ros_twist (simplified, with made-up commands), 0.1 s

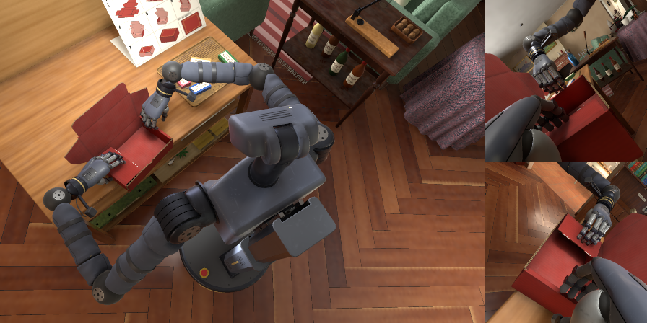R 486 104 874, 1 2 -100, -37 93 2, 30, tips 15 24 125, 21 69 125, 4 69 125, -13 69 121, -28 72 109. L 395 324 841, 20 -45 -87, -33 80 -49, 67, tips 15 -6 124, 21 -88 125, 4 -88 125, -12 -88 122, -28 -90 109. Base. Camera -82 271 1917, 24 -32 -91, -52 -84 16

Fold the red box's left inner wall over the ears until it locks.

right_twist: {linear: {x: 0.000, y: 0.000, z: 0.000}, angular: {x: 0.00, y: 0.00, z: 0.00}}
right_gripper: {position: 0.040}
right_thumb: {thumb_x: 0.000, thumb_y: 0.000, thumb_z: 0.000}
right_index: {index_x: 0.000, index_y: 0.003, index_z: 0.011}
right_middle: {middle_x: 0.000, middle_y: 0.000, middle_z: 0.000}
right_ring: {ring_x: 0.000, ring_y: 0.000, ring_z: 0.000}
right_little: {little_x: 0.000, little_y: 0.000, little_z: 0.000}
left_twist: {linear: {x: 0.003, y: 0.002, z: -0.024}, angular: {x: 0.40, y: 0.18, z: 0.00}}
left_gripper: {position: 0.062}
left_thumb: {thumb_x: 0.000, thumb_y: 0.017, thumb_z: 0.000}
left_index: {index_x: 0.000, index_y: 0.000, index_z: 0.000}
left_middle: {middle_x: 0.000, middle_y: 0.000, middle_z: 0.000}
left_ring: {ring_x: 0.000, ring_y: 0.000, ring_z: 0.000}
left_little: {little_x: 0.001, little_y: 0.010, little_z: 0.001}
cmd_vel: {linear: {x: 0.000, y: 0.000}, angular: {z: 0.00}}
